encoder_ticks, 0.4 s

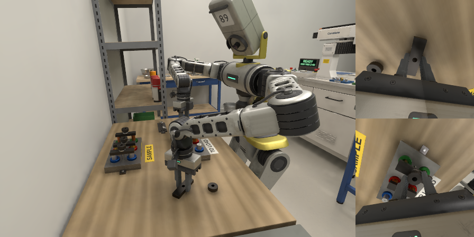R joints 102 27 -103 121 -85 78 139, 328 -56 101, 0 0 -100, -72 -69 0, 33. L joints 89 64 -107 108 84 -73 93, 405 298 14, 0 0 -100, 73 -68 0, 26. Torso joints 424. Base. Camera 494 814 440, -14 -93 -33, -99 17 -4
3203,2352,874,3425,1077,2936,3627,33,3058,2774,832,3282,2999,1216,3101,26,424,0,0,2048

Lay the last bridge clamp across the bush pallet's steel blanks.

3204,2352,874,3426,1078,2935,3663,0,3058,2775,833,3282,2999,1216,3100,1,424,0,0,2048
